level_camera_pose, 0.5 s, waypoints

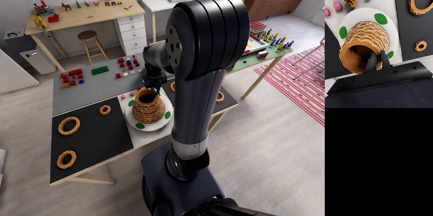R -36 525 440, 0 100 -1, 92 1 40, 16. Base. Camera 694, 0 84 54, 100 0 0
R491631360500600499592501540016 B500500500

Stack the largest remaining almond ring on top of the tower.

R491632360500600499592501540029
